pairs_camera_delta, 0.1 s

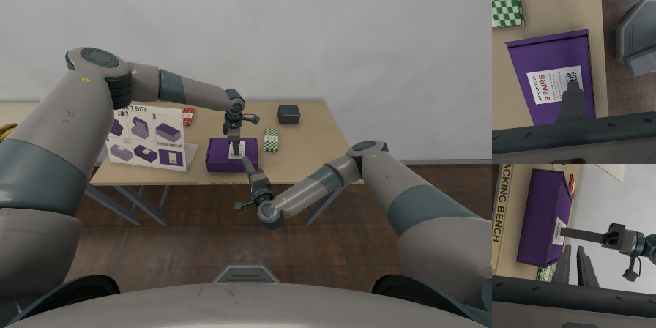R -1 -11 679, -29 -64 71, -5 -73 -68, 13. L -46 -55 771, 0 61 79, 0 79 -61, 0. Base. Head 0 52. Camera 684, 0 -61 -79

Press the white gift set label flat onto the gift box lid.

R: position x=+13 y=-6 z=-8 grip=+33 | L: position x=-11 y=-16 z=-25 grip=+40 | base forward=+0 left=+0 turn_left=+0.0
